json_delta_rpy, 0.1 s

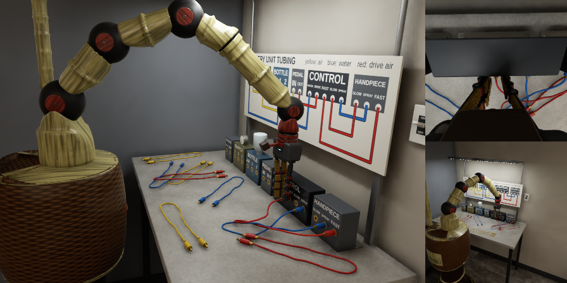R 691 -192 72, -2 0 -100, 1 -100 0, 24. Base. Camera 128 -1084 516, 32 91 -26, 94 -33 2

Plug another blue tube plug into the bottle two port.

{"arm": {"position": {"x": -9.1, "y": 1.2, "z": 11.1}, "rotation": {"roll": 0.0, "pitch": 0.0, "yaw": -0.2}}}
